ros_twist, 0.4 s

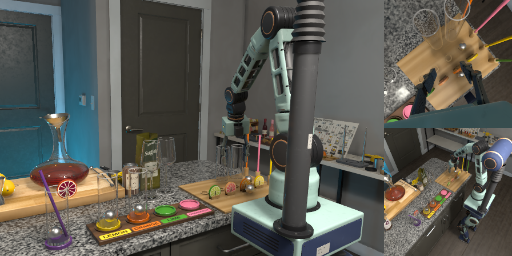R 443 -155 1065, 20 -21 -96, -42 -90 11, 73. Base. Camera -521 728 1397, 81 -56 -16, -57 -82 2

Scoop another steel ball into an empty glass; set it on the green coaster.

twist: {linear: {x: 0.115, y: 0.058, z: 0.056}, angular: {x: -0.37, y: -0.53, z: -0.93}}
gripper: {position: 0.073}
cmd_vel: {linear: {x: 0.000, y: 0.000}, angular: {z: 0.000}}
